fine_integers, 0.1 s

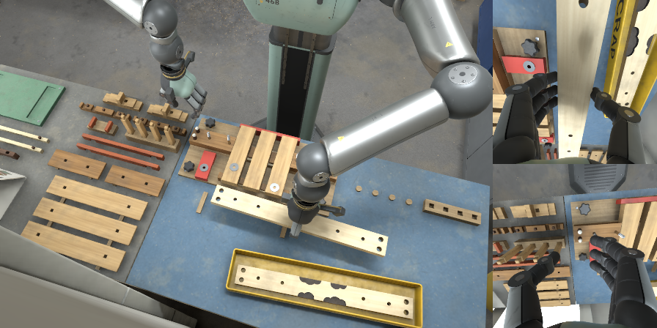R 358 -246 184, -1 1 -100, 0 100 1, 47, tips 0 -33 144, 23 32 147, 0 32 146, -23 32 147. L 571 140 110, 0 -2 -100, 100 -2 1, 46, tips 0 32 145, 23 -32 147, 0 -32 146, -23 -32 146. Base. Camera 898 125 1064, -42 -15 -90, -29 96 -3
35833,-24607,18389,-46,-31306,-109,4687,0,-3306,14440,2303,3191,14681,0,3151,14647,-2303,3166,14690,57110,14002,11020,22311,21833,-195,4620,0,3199,14461,2303,-3176,14662,0,-3191,14606,-2303,-3194,14646,0,0,0

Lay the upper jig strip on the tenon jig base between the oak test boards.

35806,-24613,18394,-46,-31309,-103,4726,0,-3299,14454,2303,3216,14681,0,3131,14644,-2303,3177,14684,56479,13477,11236,22309,21832,-194,3151,0,542,13579,2303,-1743,14327,0,-1801,14307,-2303,-1709,14337,9,0,0
